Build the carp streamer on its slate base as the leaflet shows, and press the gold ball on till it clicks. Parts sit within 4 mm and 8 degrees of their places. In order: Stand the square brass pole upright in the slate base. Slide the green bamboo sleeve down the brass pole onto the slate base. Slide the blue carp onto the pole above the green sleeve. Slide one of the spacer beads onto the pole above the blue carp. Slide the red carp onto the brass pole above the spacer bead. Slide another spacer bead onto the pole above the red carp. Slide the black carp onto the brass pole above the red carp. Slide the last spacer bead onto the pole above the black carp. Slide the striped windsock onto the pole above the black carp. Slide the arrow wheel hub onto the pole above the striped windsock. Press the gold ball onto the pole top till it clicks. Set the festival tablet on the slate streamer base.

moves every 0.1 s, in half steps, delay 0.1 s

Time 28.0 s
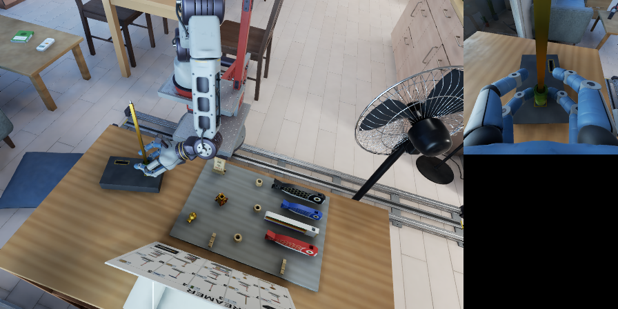C551 R442684390414551505504497600038t519473647i518527647m482517645r482482645e487568430

hold
Rm500503500r500496500
Rm500503499r500497499
Rm500503499r500497499
Rm500504500r500496500
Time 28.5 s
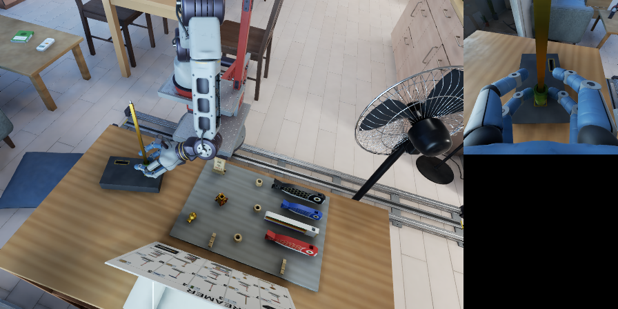C551 R442684390414551505504497600038t519473647i518527647m482519645r482480645e487568429

Rm500506501r500494501
hold
Rm500504501r500497501
Rm500502501r500499501
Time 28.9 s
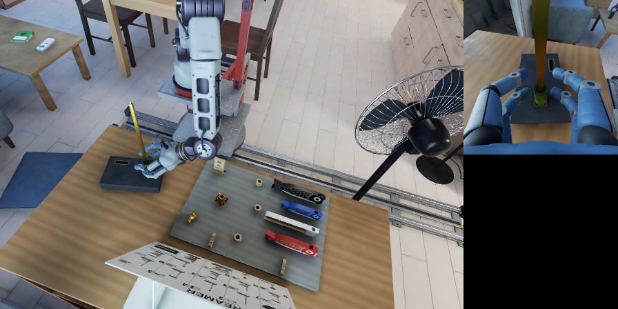C551 R442684390414551505504497600038t519473647i518527647m482526646r482474646e487568429

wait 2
R519484500500502500500i500499500
R534468497496506498500
R534460494481518493500
R528464491471530488500
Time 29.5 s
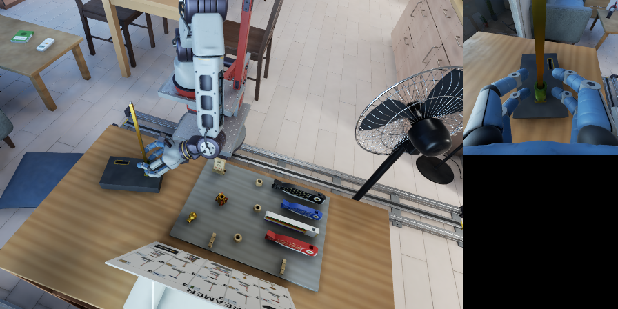C551 R446681390415552506506499600037t519473647i518527647m482527646r482474646e489566432

R539476487470542491500
R553490482473550496500
R563500480477554498500
R568502480480554499500
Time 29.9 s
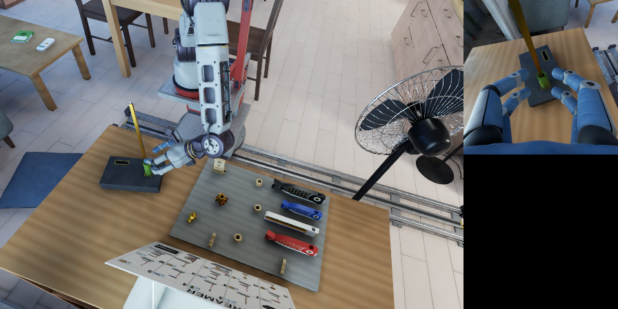C551 R456676388423560520540520590037t519473647i518526647m482526646r482474646e491566432

R571504478482556498500
R571504478482556498500
R572504479483556499500
R572504479483556499500
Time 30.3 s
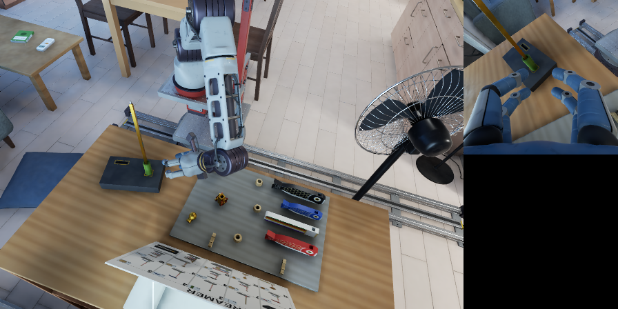C551 R470676384435565539569530566037t519473647i518526647m482526646r482474646e493572427

R574506478483556499500
R575506480483556499500
R573506481483556499500
R573504481484556498500
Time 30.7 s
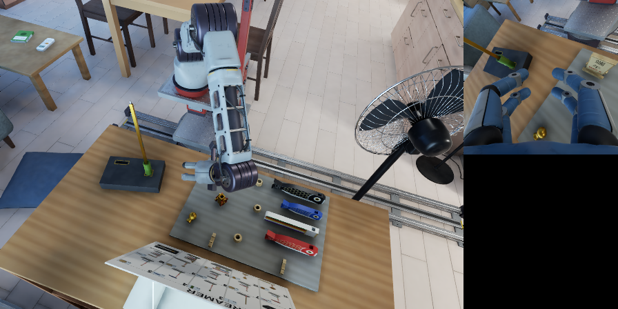C551 R490678380457572555590536523037t519473647i518526647m482526646r482474646e495581421

R573504481484556498500
R575506483483556499500
R575506483483558499500
R576506482484558498500
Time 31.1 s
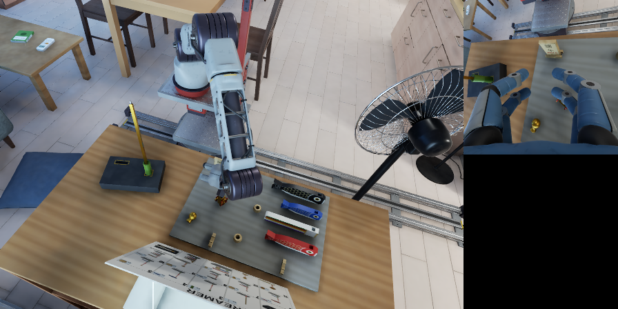C551 R505679376479578558592536485037t519473647i518526647m482526646r482474646e496584419

R576506484483556496500
R576506484482556498500
R576506484483558499500
R577506483484558498500
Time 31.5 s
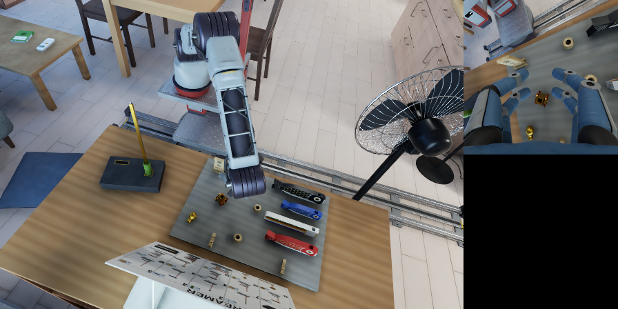C551 R523680373503585552577531445037t519473647i518526647m482526646r482474646e497583420

R578506485483556496500
R578508488482556498500
R578506488483558499500
R580506487483558499500
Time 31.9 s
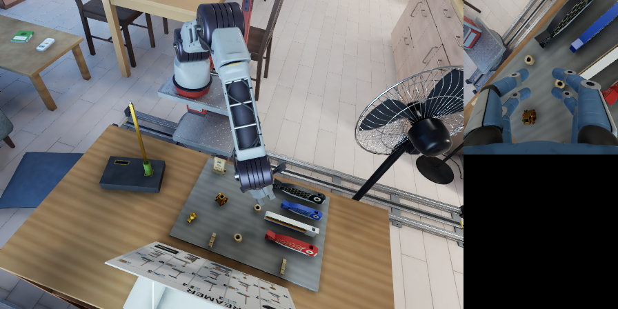C551 R543682369525591533542521412037t519473647i518526647m482526646r482474646e500577426

R580506487483556499500
R580508487483556499500
R580508487482556498500
R578506488482556498500
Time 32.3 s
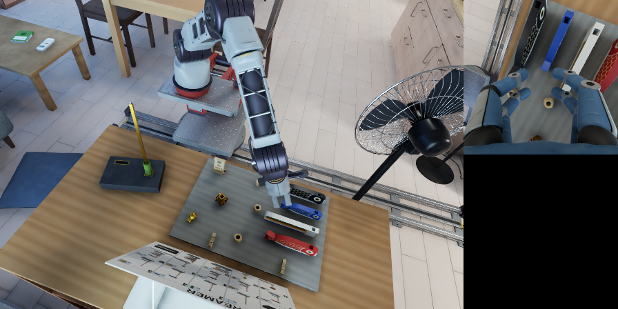C551 R561683365535593510502510400037t519473647i518526647m482526646r482474646e507573432

R566506491484548498500
R552504492488536500500
R530504495493520500500
R513502499497508499500
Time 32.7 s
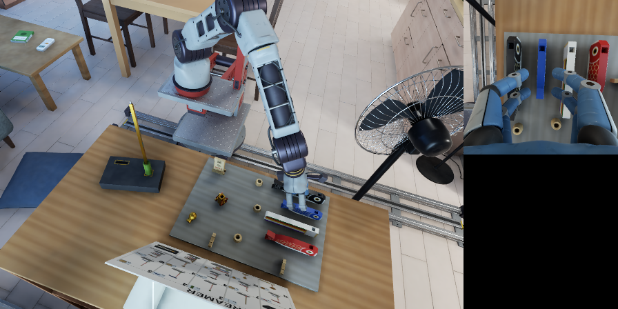C551 R573684363536593491472502404037t519473647i518526647m482526646r482474646e512572435

hold
hold
R500500500
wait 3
R502522499499502498500t500501499i500499499
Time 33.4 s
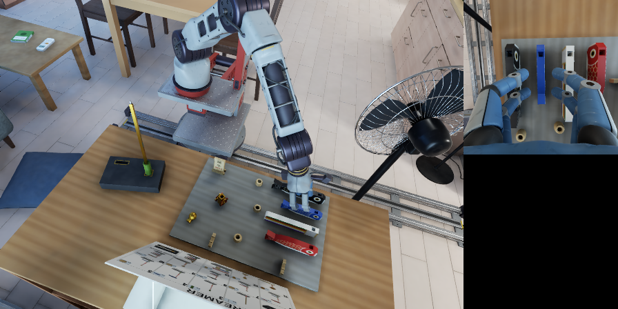C551 R575684362536593489469500405037t519473647i518526647m482526646r482474646e513572436

R503542498t500505499i500493498m500494499r500506499
R504550500t500502500i500498500m500499500r500501500
R504544500t500502500i500497500m500497500r500503500
R504542500t500499501i500502501m500500501r500499501
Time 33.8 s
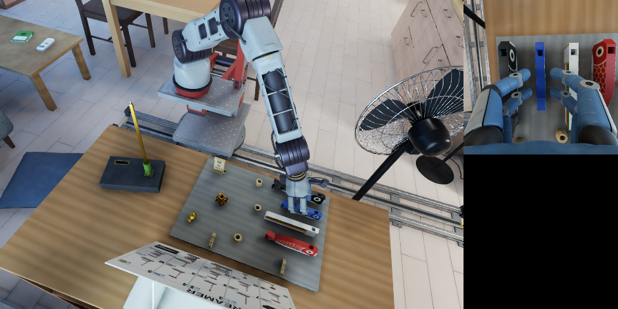C551 R576691362536592488468500405030t519477646i518522646m482524646r482477646e515575433

R503536498
R502520499
hold
hold
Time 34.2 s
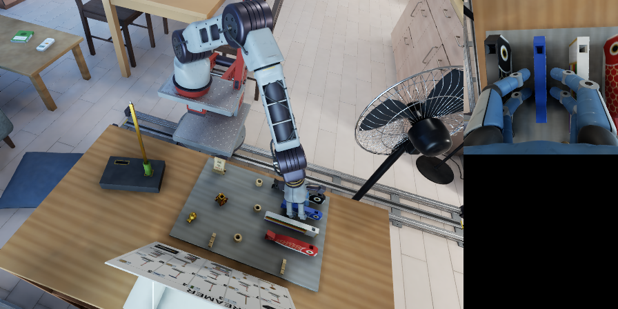C551 R576698362536592488468500405032t519476647i518524647m482524647r482476647e517580431

Rt500503500i500498500m500498500r500502500
Rt500506500i500495500m500494500r500506500
Rt500506500i500491500r500509500
Rt500506500i500495500m500494500r500506500
Rt500506500i500495500m500494500r500506500
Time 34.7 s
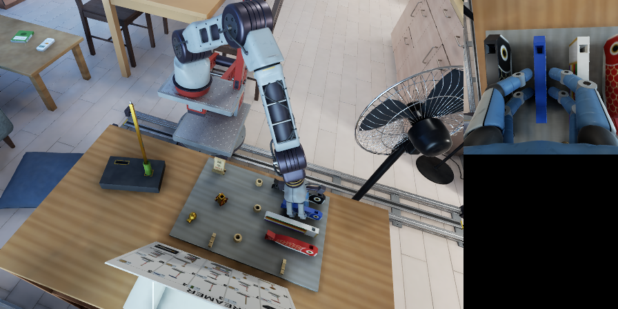C551 R576698362536592488468500405021t519482647i518518647m482519647r482482647e517579431

Rt500503499i500496499m500496499r500504499
Rt500509496i500487495m500487495r500513495
Rt500514493i500479490m500479490r500521490
Rt500515493i500479490m500479490r500522490
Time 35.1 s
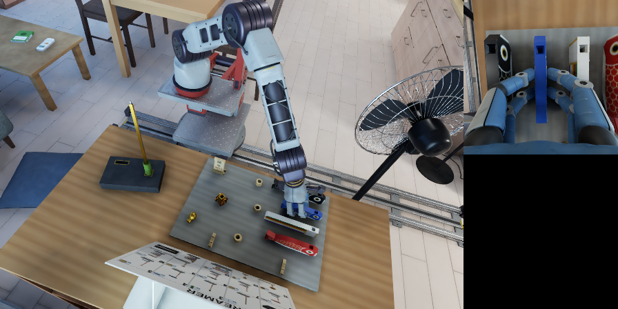C551 R576698362536592488468500405013t519486646i518515646m482515646r482486646e517579431

Ri500478491m500478490r500522490
Rt500516493i500476489m500476489r500524489
Rm500475488r500524488
Rm500476488
R500496500m500476489
R500476500
R500452500
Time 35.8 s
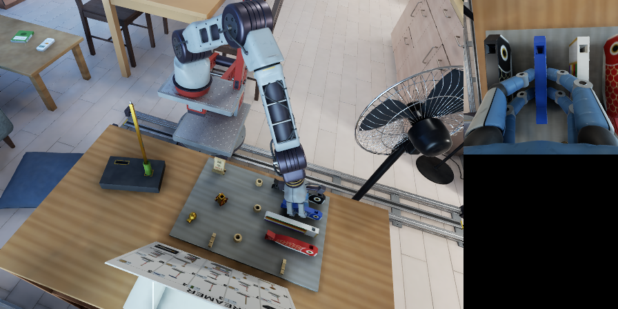C551 R576698362536592488468500405012t519486646i518514646m482514646r482486646e516578432

R498434501
R490424499500498500500
R464422500
R435424499500496500500
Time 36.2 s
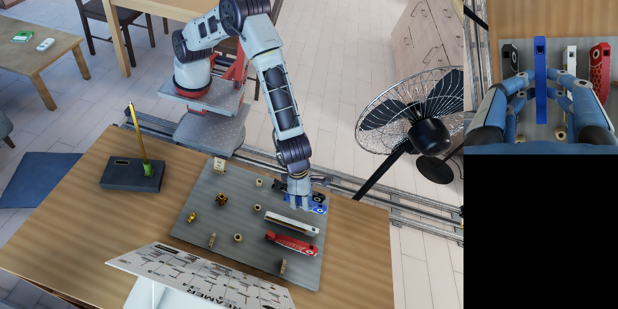C551 R575685362536592488469500405012t519486646i518514646m482514646r482486646e513572435

R418428498500496500500
R411432498500496500500
R408432498500494500500
R408432498
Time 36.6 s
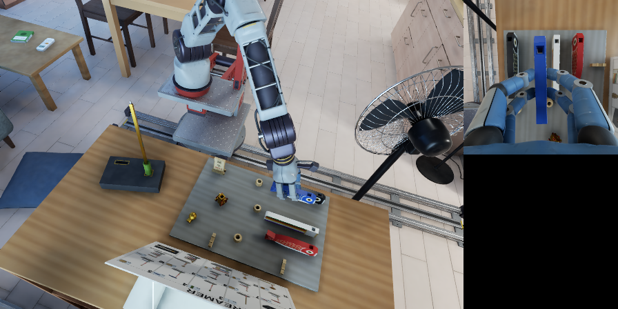C551 R556667361537592489472500404012t519486646i518514646m482514646r482486646e499559443

R409434499503496501500i500477489m500477489r500523489
R409432499503494501500
R408432498
R408432498500496500500
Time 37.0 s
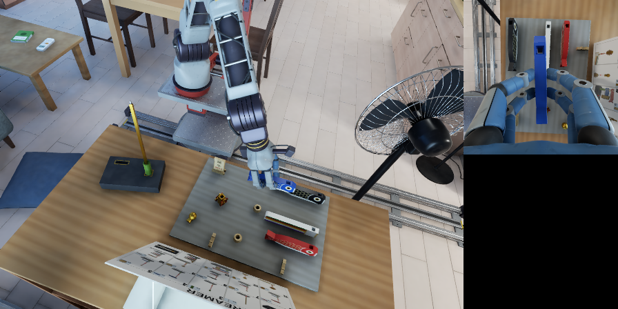C551 R539654361538592491475500403012t519486646i518514646m482514646r482486646e490553447

R407434500500494500500
R407436503501494502500
R405438504501496502500
R403440505500496500500
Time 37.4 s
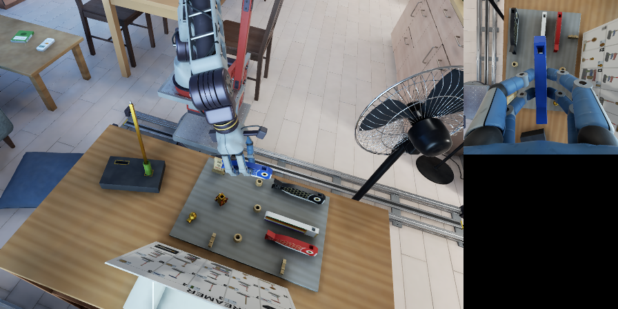C551 R516638361538592492479500402012t519486646i518514646m482514646r482486646e478547455

R402444511500494500500
R402448514501494502500
R401450516501494502500
R400452519500494500500
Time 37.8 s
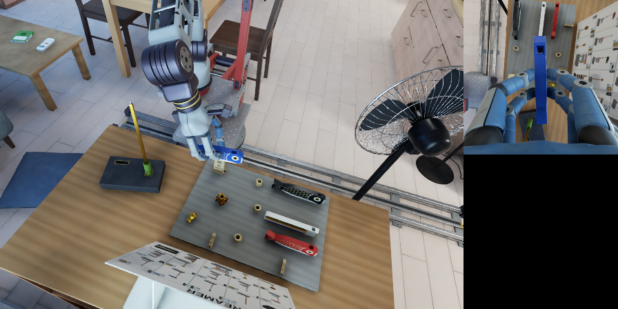C551 R497627363538592493482500402012t519486646i518514646m482514646r482486646e472545459

R398456523500494500500
R397458524501494502500
R396462527501494502500
R398466530500492500500
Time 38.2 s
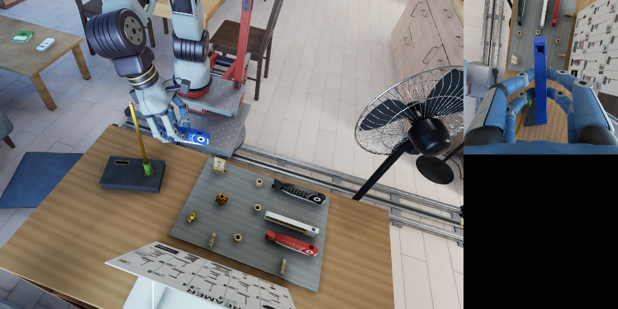C551 R475617368538592494487500401012t519486646i518514646m482514646r482486646e465543463

R397468536500492500500
R398472537501494502500
R396476539501494502500
R400480541503494501500
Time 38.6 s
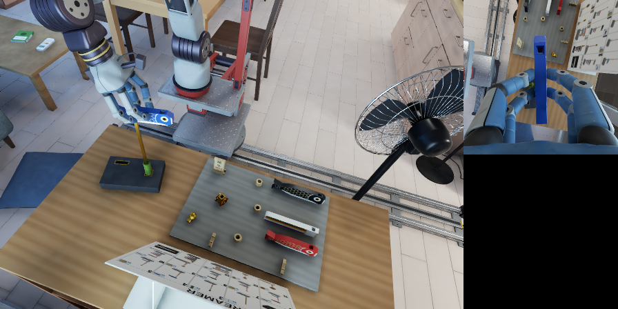C551 R452610376539592496492499400012t519486646i518514646m482514646r482486646e458542467

R416484536502494499500
R435490528500494500500
R460496516
R484498508
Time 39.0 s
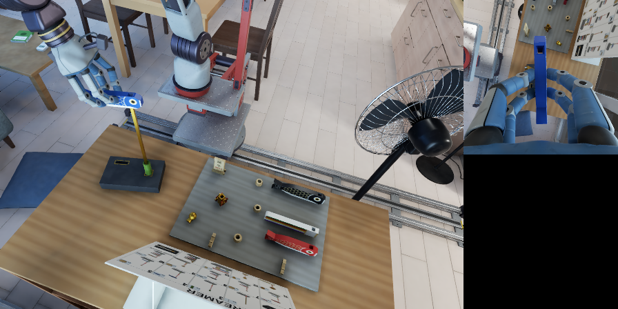C551 R433607383539592498496500400012t519486646i518514646m482514646r482486646e452543468

hold
hold
R500500500
hold
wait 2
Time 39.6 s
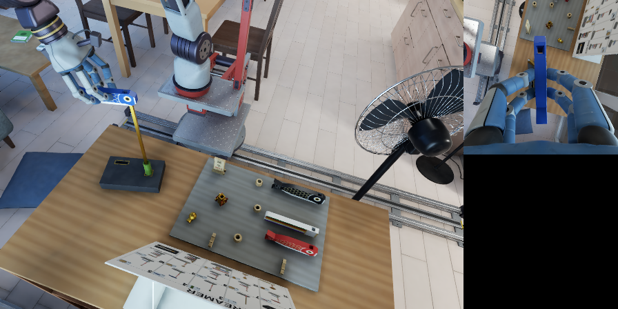C551 R431606384539592499497500400012t519486646i518514646m482514646r482486646e451543468

R498504516501500502500
R497510533
R497514533499500503500
R496520524
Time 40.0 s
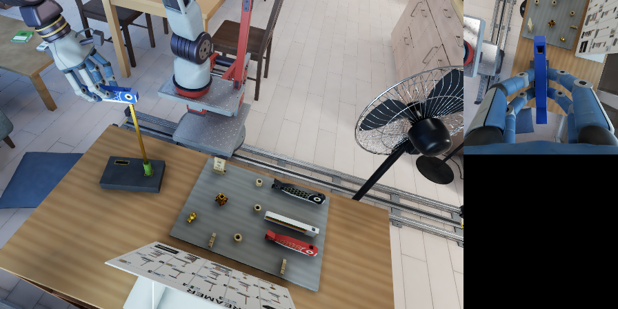C551 R431608389538593499497500400012t519486646i518514646m482514646r482486646e453541472

R497524514
R499526506
R500530500
R502536499501500502500
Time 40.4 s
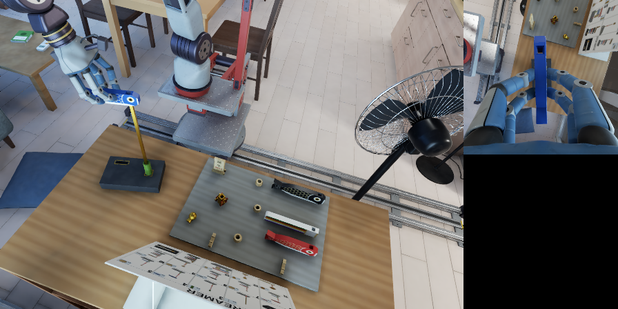C551 R430613391537593499497500400012t519486646i518514646m482514646r482486646e453541473

R502548499
R501562502499500503500
R501570502
R501572502
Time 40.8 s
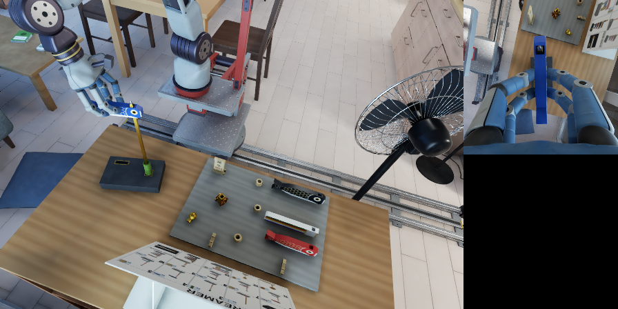C551 R431627391536593499497500400012t519486646i518514646m482514646r482486646e452542471

R500572500
R498572501
R500572500
R500572500
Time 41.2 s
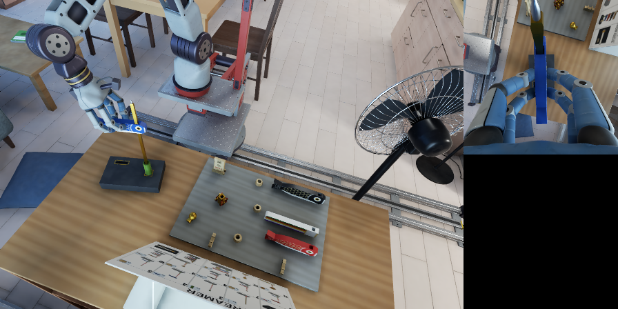C551 R430641391536593499497500400012t519486646i518514646m482514646r482486646e450543468

R500572500
R500572500
R500572500
R500572500
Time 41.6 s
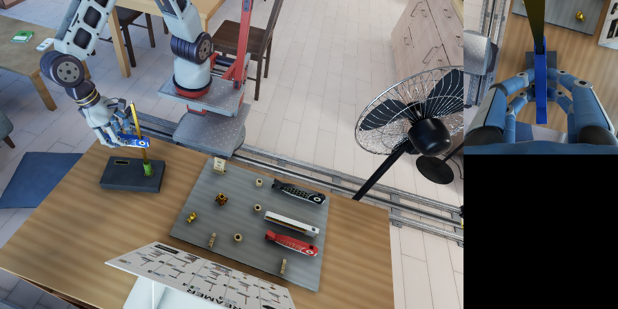C551 R430657391536593499497500400012t519486646i518514646m482514646r482486646e447547462

R500570500
R501566502
R500554500
R498538501500500500500
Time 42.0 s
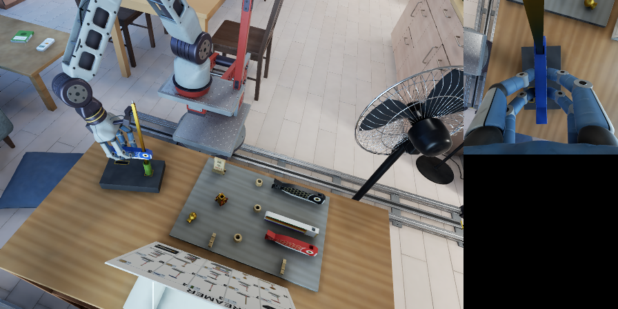C551 R430673391536593499496500400012t519486646i518514646m482514646r482486646e442552454

R498526501501500497500
R500520500
R500512500
hold
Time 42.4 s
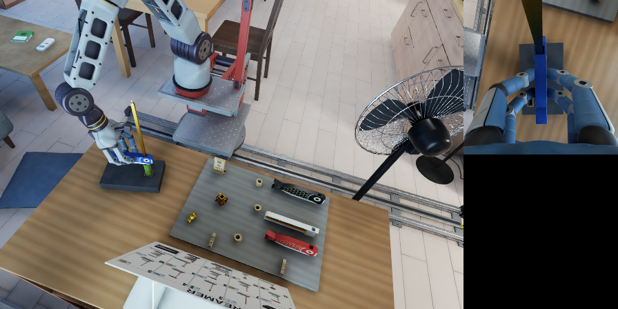C551 R430677391537593499496500400012t519486646i518514646m482514646r482486646e441554452

hold
Rt500511496i500482492m500483493r500518492
Rt500504499i500494498m500494498r500506498
Rt500499500i500501500m500501500r500499500
hold
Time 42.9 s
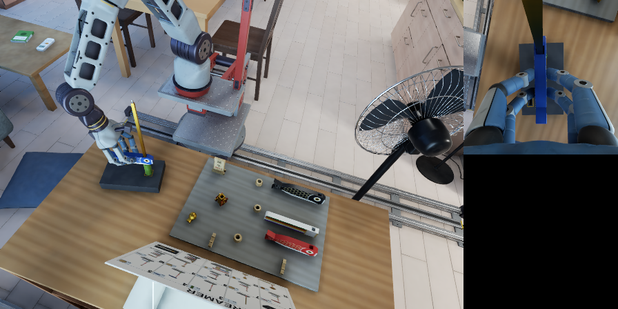C551 R430678391537593499496500400014t519485647i518515646m482515646r482485646e441554451

hold
Rt500499500i500501500m500501500r500500499
Rt500497500i500502500m500502500r500498500
Rt500493500i500507500m500507500r500493500
Rr500493500
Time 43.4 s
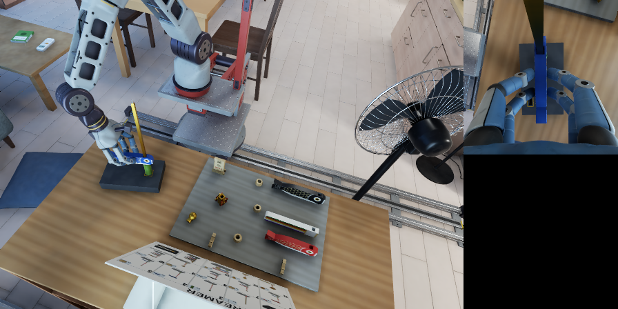C551 R430678391537593499496500400019t519482646i518518646m482518646r482483646e441554451

Rr500495500
hold
hold
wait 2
R492478498t500496500i500504500m500504500r500496500
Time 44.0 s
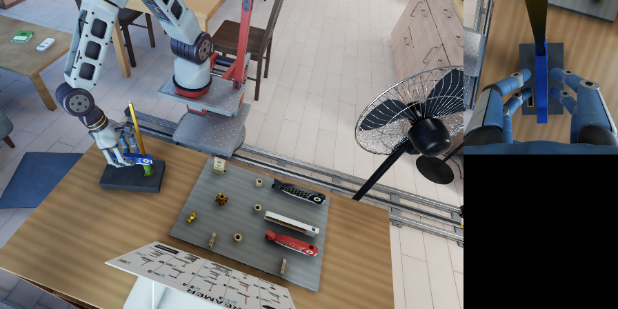C551 R430678391537593499496500400030t519477646i518524646m482523646r482477646e441554451

R486452493t500494500i500505500m500506500r500494500
R490436470m500505500
R498434446499500498500
R513438425
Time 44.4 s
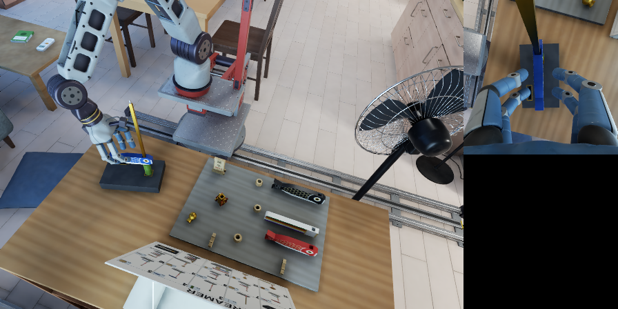C551 R428669388537593499496500400040t519472646i518528646m482528646r482472646e442553454

R530448414501500497500
R551464412501500494500
R565474417498500494500
R579484423498500494500
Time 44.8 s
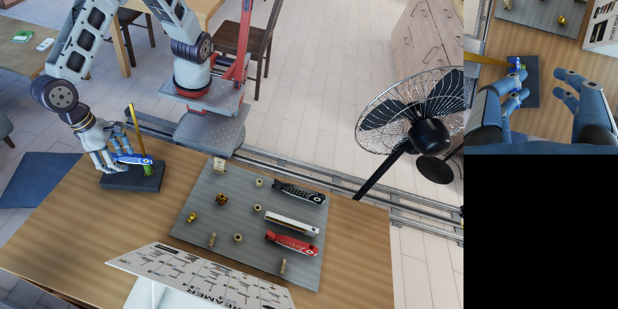C551 R437657369540592499497501400041t519471646i518529646m482529647r482471646e446557445

R587490429498500494500
R592500436499500491500
R593506442498500489500
R595516448497500485500
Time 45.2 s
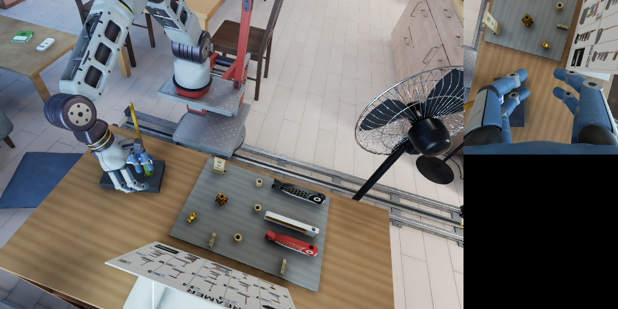C551 R454655355543590499497500400041t519471646i518529646m482529647r482471646e451561439

R597524454498502482500
R595534460498502478500
R596540464498500475500
R596546469497500473500
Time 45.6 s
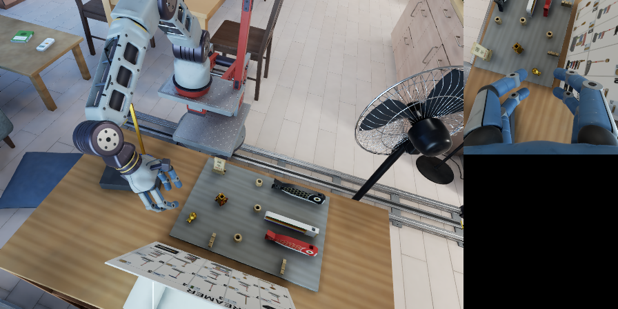C551 R475660345554584498497500400041t519471646i518529646m482529647r482471646e457567430

R595550474499502472500
R593552478499502472500
R593556478498502471500
R592560481497502469500
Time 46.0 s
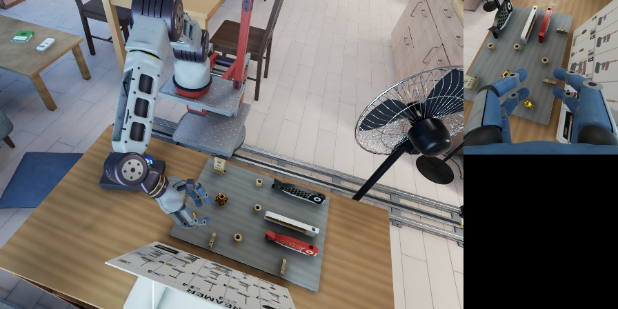C551 R499671338572570498496500400041t519471646i518529646m482529647r482471646e463580419

R587560484498502471500
R573552488497502473500
R557542492498500478500
R533526495499500487500
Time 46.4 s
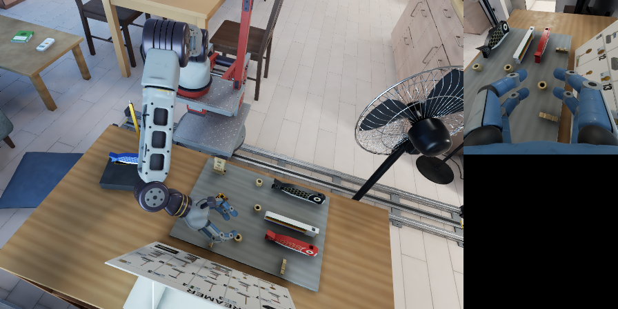C551 R516681335583556496496500400041t519471646i518529646m482529646r482471646e467589413

R513510499
R502502499
hold
hold
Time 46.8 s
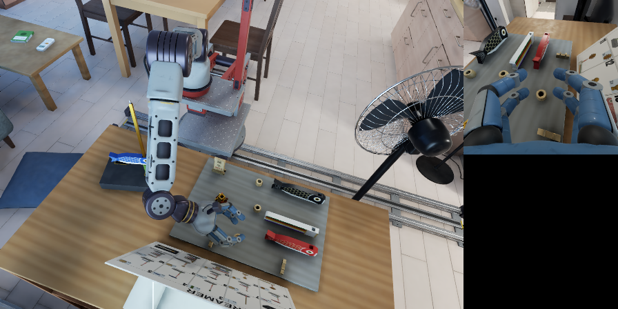C551 R520684335586551496496500400041t519471646i518529646m482529647r482471646e469593411

R500500500
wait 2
R506518501
R512534500
R513540499
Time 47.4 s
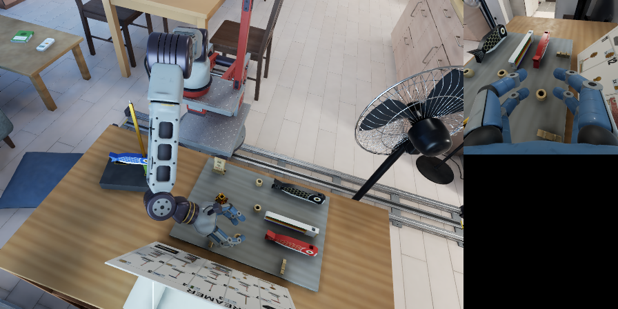C551 R522688335586551496496500400041t519471646i518529646m482529647r482471646e469596409

R512536500
R510538501
R510532501
R506520501
